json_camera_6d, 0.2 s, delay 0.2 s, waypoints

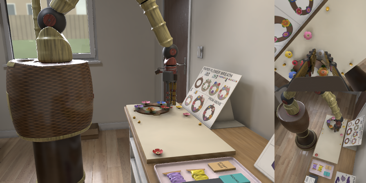R 183 60 1251, 3 98 22, -56 20 -81, 32. Base. Camera 445, -2 -97 -22
{"arm": {"position": [0.183, 0.060, 1.251], "rotation": [0.830, 0.100, -0.549, -0.557, 0.195, -0.807], "gripper": 0.032}, "base": [0.000, 0.000, 0.000]}

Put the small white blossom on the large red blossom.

{"arm": {"position": [0.169, 0.043, 1.337], "rotation": [0.833, 0.104, -0.544, -0.553, 0.203, -0.808], "gripper": 0.032}, "base": [0.000, -0.001, 0.000]}
